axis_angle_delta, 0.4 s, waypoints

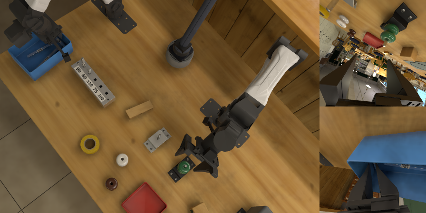R 303 -325 38, -28 -26 -92, 95 2 -30, 14. L 292 299 120, 79 -2 -61, -18 94 -27, 75. Camera 561 275 1150, -30 -15 -94, -71 69 12

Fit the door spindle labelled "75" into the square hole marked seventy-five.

right position: -0.2 -0.3 -1.9; rotation: -0.59 0.79 0.18 1.4
left position: 0.0 0.0 0.0
